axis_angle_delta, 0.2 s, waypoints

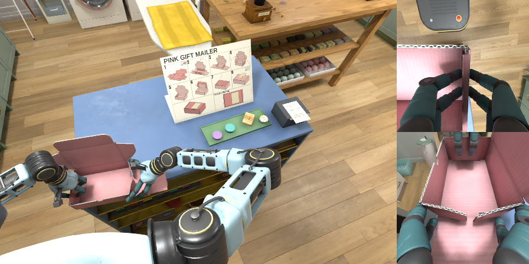R 380 -63 827, 4 76 -65, 100 -5 0, 112, tips 20 -68 131, 19 90 116, -19 70 130, -19 -57 131. L 401 140 833, 0 0 -100, 7 100 0, 3, tips 19 13 127, 19 -6 126, -19 -6 126, -19 13 129. Base. Camera 26 -212 1627, 53 -17 -83, -27 -96 2

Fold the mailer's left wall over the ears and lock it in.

right position: 0.0 0.2 -0.1; rotation: -0.79 -0.61 -0.02 0.1; thumb: 0.0 0.3 0.1; index: 0.0 0.1 -0.1; middle: 0.0 0.0 0.0; ring: 0.0 0.1 0.0
left position: 0.1 0.1 -0.3; rotation: -0.84 0.22 -0.50 0.2; gripper: 0.0; thumb: 0.0 -2.0 -1.0; index: 0.0 2.4 -1.6; middle: 0.0 2.4 -1.6; ring: 0.0 -3.4 -2.2
